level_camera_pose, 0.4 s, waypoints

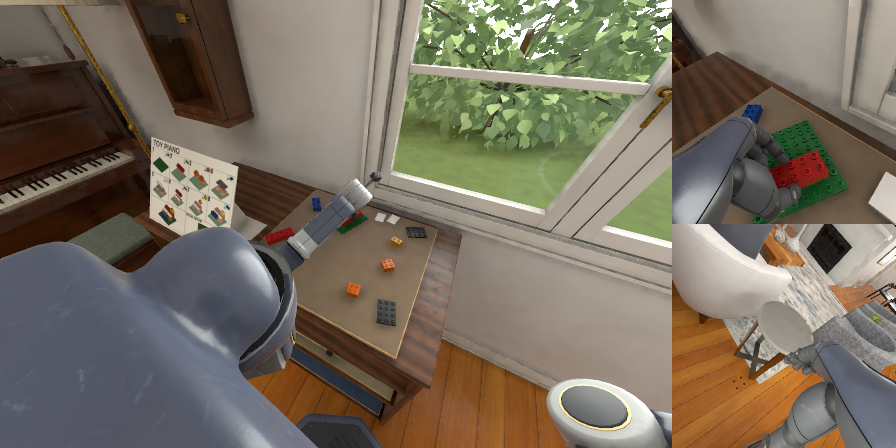R 526 354 -174, 2 100 1, 2 1 -100, 96, tips 15 -12 123, 21 106 124, 4 106 125, -13 107 122, -28 104 102. L 48 536 625, 29 93 24, 63 0 -78, 14, tips 15 -26 124, 15 -66 125, 6 -45 63, -10 -42 56, -22 -42 51. Base. Head 48 43. Camera 1369, 0 68 73, 100 0 0
R632589206502600501502501400096t500500500i500500500m500500500r500500500l500500500 L512634406529593524563500422014t500500500i500500500m500500500r500500500l500500500 B500500500 E500500

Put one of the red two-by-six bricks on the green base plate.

L512636406530592524562500422001t503468487i506533486 E499500
